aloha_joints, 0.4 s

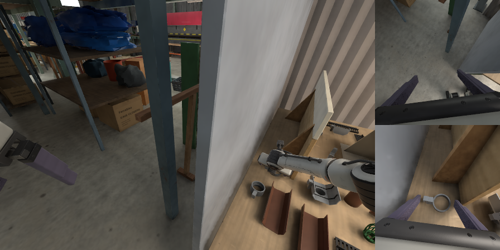R joints 71 36 -115 45 53 -39 90, 657 -519 25, 45 -46 -76, -71 -70 0, 109. L joints 145 69 -118 131 -77 86 -122, 388 279 391, 34 0 -94, 0 -100 0, 128. Torso joints 384. Base. Camera 159 -10 654, 83 -9 -54, -11 -99 0
[2.532, 1.203, -2.055, 2.278, -1.350, 1.506, -2.126, 1.00, 1.238, 0.633, -2.003, 0.779, 0.926, -0.689, 1.573, 0.85, 0.384, 0.000, 0.000, 0.000]

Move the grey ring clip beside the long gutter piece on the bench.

[2.531, 1.201, -2.055, 2.276, -1.350, 1.505, -2.126, 1.00, 1.196, 0.584, -1.982, 0.658, 0.979, -0.644, 1.498, 0.54, 0.384, 0.000, 0.000, 0.000]
